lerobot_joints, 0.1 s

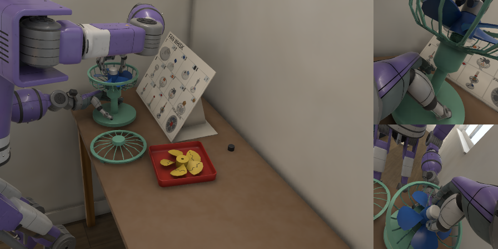R joints 104 8 -89 62 120 -87 -95, 461 55 205, 0 1 -100, -83 55 1, 41, tips 15 19 125, 23 75 126, 6 75 125, -10 40 66. L joints 6 0 -9 100 37 -12 21, 461 51 41, 51 -71 -50, -86 -48 -19, 96, tips 18 7 123, 21 -106 124, 4 -106 125, -12 -107 122. Torso joints 452. Base. Camera -382 -994 822, 66 53 -53, 66 -75 7
{"right_j1.pos": 104.1, "right_j2.pos": 8.2, "right_j3.pos": -89.2, "right_j4.pos": 62.3, "right_j5.pos": 119.5, "right_j6.pos": -87.1, "right_j7.pos": -94.6, "right_grip.pos": 43, "right_thumb_x.pos": 15.1, "right_thumb_y.pos": 18.7, "right_thumb_z.pos": 124.6, "right_index_x.pos": 23.5, "right_index_y.pos": 74.6, "right_index_z.pos": 125.6, "right_middle_x.pos": 6.1, "right_middle_y.pos": 74.7, "right_middle_z.pos": 125.2, "right_ring_x.pos": -9.9, "right_ring_y.pos": 39.8, "right_ring_z.pos": 65.8, "left_j1.pos": 6.4, "left_j2.pos": 0.4, "left_j3.pos": -8.9, "left_j4.pos": 99.6, "left_j5.pos": 37.0, "left_j6.pos": -11.7, "left_j7.pos": 21.3, "left_grip.pos": 100, "left_thumb_x.pos": 17.8, "left_thumb_y.pos": 6.5, "left_thumb_z.pos": 123.0, "left_index_x.pos": 21.1, "left_index_y.pos": -105.7, "left_index_z.pos": 124.2, "left_middle_x.pos": 4.1, "left_middle_y.pos": -106.2, "left_middle_z.pos": 125.3, "left_ring_x.pos": -12.4, "left_ring_y.pos": -106.8, "left_ring_z.pos": 121.6, "t1.pos": 452.3, "forward.pos": 0.0, "left.pos": 0.0, "turn_left.pos": 0.0}

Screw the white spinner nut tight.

{"right_j1.pos": 105.4, "right_j2.pos": -3.6, "right_j3.pos": -91.3, "right_j4.pos": 47.3, "right_j5.pos": 115.1, "right_j6.pos": -104.2, "right_j7.pos": -121.8, "right_grip.pos": 43, "right_thumb_x.pos": 15.2, "right_thumb_y.pos": 18.3, "right_thumb_z.pos": 124.6, "right_index_x.pos": 23.7, "right_index_y.pos": 74.9, "right_index_z.pos": 125.6, "right_middle_x.pos": 5.9, "right_middle_y.pos": 75.0, "right_middle_z.pos": 125.2, "right_ring_x.pos": -9.9, "right_ring_y.pos": 39.8, "right_ring_z.pos": 65.9, "left_j1.pos": 6.5, "left_j2.pos": 0.8, "left_j3.pos": -9.3, "left_j4.pos": 98.8, "left_j5.pos": 37.2, "left_j6.pos": -11.2, "left_j7.pos": 21.1, "left_grip.pos": 100, "left_thumb_x.pos": 10.0, "left_thumb_y.pos": 7.1, "left_thumb_z.pos": 122.1, "left_index_x.pos": 21.1, "left_index_y.pos": -105.7, "left_index_z.pos": 124.2, "left_middle_x.pos": 4.0, "left_middle_y.pos": -106.2, "left_middle_z.pos": 125.3, "left_ring_x.pos": -14.5, "left_ring_y.pos": -104.9, "left_ring_z.pos": 122.2, "t1.pos": 452.6, "forward.pos": -0.1, "left.pos": 0.0, "turn_left.pos": 0.0}
